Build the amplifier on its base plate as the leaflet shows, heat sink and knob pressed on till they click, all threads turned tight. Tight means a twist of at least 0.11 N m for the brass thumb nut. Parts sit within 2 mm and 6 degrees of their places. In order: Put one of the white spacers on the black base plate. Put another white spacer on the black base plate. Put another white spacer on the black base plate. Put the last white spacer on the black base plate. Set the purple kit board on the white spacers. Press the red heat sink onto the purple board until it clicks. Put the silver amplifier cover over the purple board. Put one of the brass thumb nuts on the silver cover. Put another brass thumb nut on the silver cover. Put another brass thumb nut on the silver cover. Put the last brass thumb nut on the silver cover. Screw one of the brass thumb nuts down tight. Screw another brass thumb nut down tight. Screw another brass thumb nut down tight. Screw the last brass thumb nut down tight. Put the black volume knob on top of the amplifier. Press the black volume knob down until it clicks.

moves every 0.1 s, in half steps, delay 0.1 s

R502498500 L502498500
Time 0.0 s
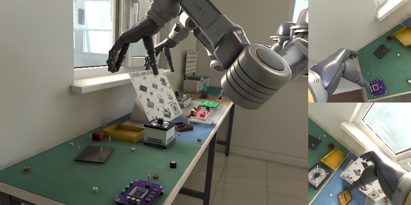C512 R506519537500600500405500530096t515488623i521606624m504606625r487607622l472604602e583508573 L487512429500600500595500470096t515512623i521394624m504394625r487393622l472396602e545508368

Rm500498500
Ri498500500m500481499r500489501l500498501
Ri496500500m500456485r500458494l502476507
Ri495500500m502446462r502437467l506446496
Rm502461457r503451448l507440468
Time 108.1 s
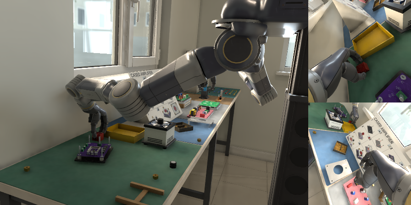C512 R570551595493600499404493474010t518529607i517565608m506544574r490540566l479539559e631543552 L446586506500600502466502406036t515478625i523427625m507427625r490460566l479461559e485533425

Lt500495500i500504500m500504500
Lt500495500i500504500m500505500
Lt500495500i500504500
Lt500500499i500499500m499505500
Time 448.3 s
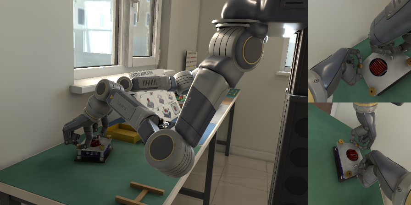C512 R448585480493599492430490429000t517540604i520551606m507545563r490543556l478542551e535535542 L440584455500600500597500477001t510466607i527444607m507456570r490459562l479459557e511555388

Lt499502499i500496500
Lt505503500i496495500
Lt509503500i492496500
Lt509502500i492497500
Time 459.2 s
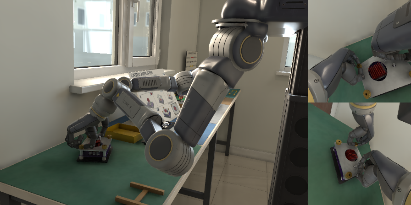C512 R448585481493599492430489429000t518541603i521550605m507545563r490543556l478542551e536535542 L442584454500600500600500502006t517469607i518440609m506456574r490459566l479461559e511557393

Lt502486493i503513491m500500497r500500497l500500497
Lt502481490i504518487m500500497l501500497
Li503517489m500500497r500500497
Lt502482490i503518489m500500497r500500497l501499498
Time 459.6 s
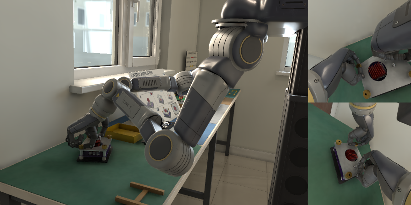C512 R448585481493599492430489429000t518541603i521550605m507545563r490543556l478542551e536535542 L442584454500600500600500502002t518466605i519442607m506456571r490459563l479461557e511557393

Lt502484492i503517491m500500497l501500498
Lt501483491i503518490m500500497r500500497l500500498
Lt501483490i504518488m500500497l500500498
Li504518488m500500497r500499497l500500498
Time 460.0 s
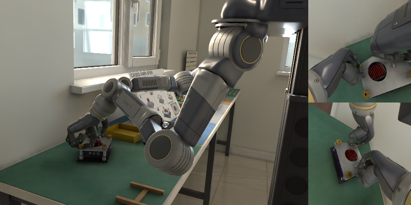C512 R448585481493599492430489429000t518541603i521550605m507545563r490543556l478542551e536535542 L442584455500600500600500502001t519465606i518443608m506456567r490460560l479460554e511557393

L501500496500506500500m500500497l500499498
L499500496500520500500
L499500494500528498500m500499498r500499498l500499499
L499500494500532498500
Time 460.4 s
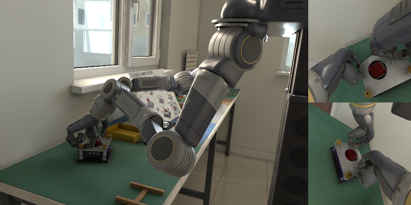C512 R448585481493599492430489429000t518541603i521550605m507545563r490543556l478542551e536535542 L442584455500600500599500490001t520465606i518442608m506456564r490458557l478459552e512557391

L499500494500524500500
L499500494500512500500
L499500494500504500500
hold
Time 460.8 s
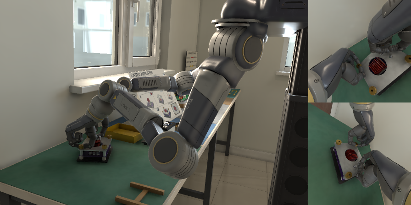C512 R448585481493599492430489429000t518541603i521550605m507545563r490543556l478542551e536535542 L442584454500600500598500479001t522465605i518442608m506455563r490458556l478459551e513557389

hold
L499500494500514500500
L497500493500528500500t497483489i504519487r499499499l500499499e501490478
L498500491500532500500
L498500491500530500500
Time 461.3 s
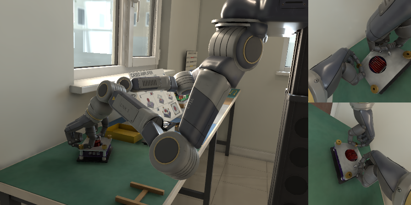C512 R448585481493599492430489429000t518541603i521550605m507545563r490543556l478542551e536535542 L442584454500600499594500466002t522465606i519442608m506455563r490457556l478458551e513555385

L499500496500518500500
L499500496
hold
hold
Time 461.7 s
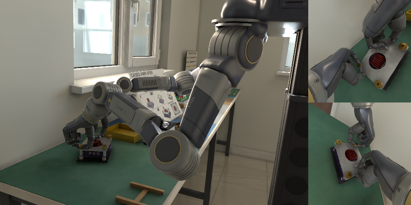C512 R448585481493599492430489429000t518541603i521550605m507545563r490543556l478542551e536535542 L442584454499600500590500456002t521465605i519442608m506455563r490457555l478458551e513555384

L499500496500514498500
L497500495500528498500
L497500495500532500500t496483489
L497500495502530500500
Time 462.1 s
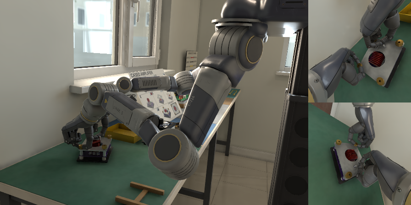C512 R448585481493599492430489429000t518541603i521550605m507545563r490543556l478542551e536535542 L442584454500600500582500442002t521465605i519442608m506455563r490457555l478458551e512553382

L497500495502520500500e493486484
hold
hold
L497500495500514500500
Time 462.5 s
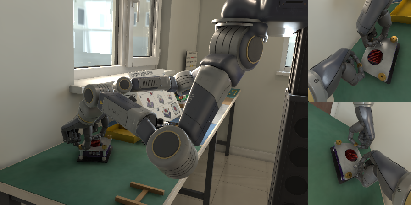C512 R448585481493599492430489429000t518541603i521550605m507545563r490543556l478542551e536535542 L442584454500600500576501435002t520465605i519442608m506455563r490457555l478458551e512551380

L497500495500528500500
L497500495500532500500
L497500495500530500500
L497500495500518500500
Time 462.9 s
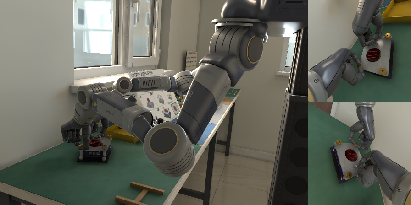C512 R448585481493599492430489429000t518541603i521550605m507545563r490543556l478542551e536535542 L442584454500600500561501421002t520465605i519442608m506455563r490457555l478458551e509548378

hold
hold
L497500495500516500500
L497500495500528500500
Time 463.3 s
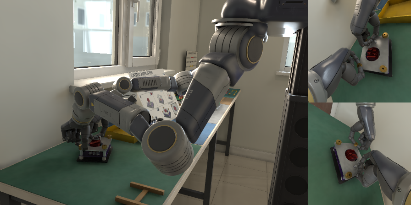C512 R448585481493599492430489429000t518541603i521550605m507545563r490543556l478542551e536535542 L442584454500600500555501416002t520465605i519442608m506455563r490457555l478458551e508547378

L497500495500532500500
L497500495500530500500
L497500495500520500500
hold
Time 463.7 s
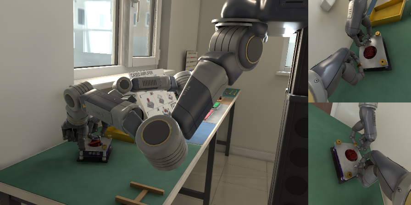C512 R448585481493599492430489429000t518541603i521550605m507545563r490543556l478542551e536535542 L442584454500600501538501407002t520465605i519442608m506455563r490457555l478458551e505545378

hold
L497500495498514500500
L497500495498526500500t496483490
L497500495500530498500
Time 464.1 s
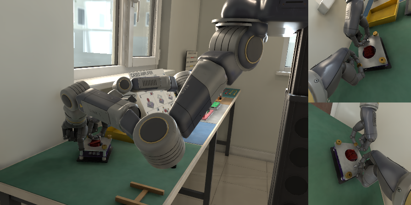C512 R448585481493599492430489429000t518541603i521550605m507545563r490543556l478542551e536535542 L442584455500600500528500404002t520465605i519442608m506455563r490457555l478458551e503544379

L496500497500528498500e479482504
L499500496500518500500
L499500496
hold
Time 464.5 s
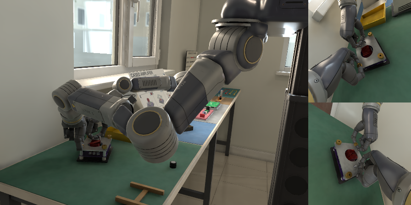C512 R448585481493599492430489429000t518541603i521550605m507545563r490543556l478542551e536535542 L442584455500600500516500401002t520465606i518442608m506455563r490457555l478458551e501542379

hold
L499500496500512500500
L499500496500522500500
L498500498500524500500
L498500498500522500500
